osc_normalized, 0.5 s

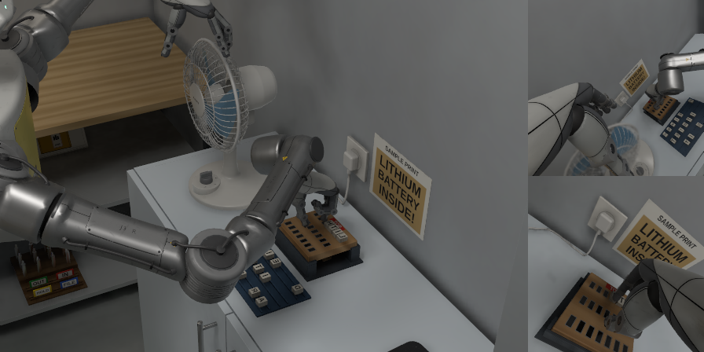R 703 15 891, 1 0 -100, 96 29 1, 15, tips 15 30 134, 16 75 137, 7 47 80, -11 44 71. L 467 145 1247, 0 0 -100, -100 0 0, 104, tips 9 10 133, 25 -112 135, 6 -113 135, -11 -113 131. Base. Camera 355 -1420 1990, 13 82 -56, 99 -16 1

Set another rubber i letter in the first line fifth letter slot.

[-0.557, -0.112, -0.156, -0.004, -0.001, 0.041, 0.72, 0.000, 0.000, 0.000, 0.000, -0.017, -0.007, 0.000, 0.000, 0.000, 0.000, 0.000, 0.000, -0.009, -0.004, 0.004, 0.000, 0.000, 0.000, -1.00, 0.000, 0.000, 0.000, 0.000, 0.000, 0.000, 0.000, 0.000, 0.000, 0.000, 0.000, 0.000, 0.000, 0.000, 0.000]
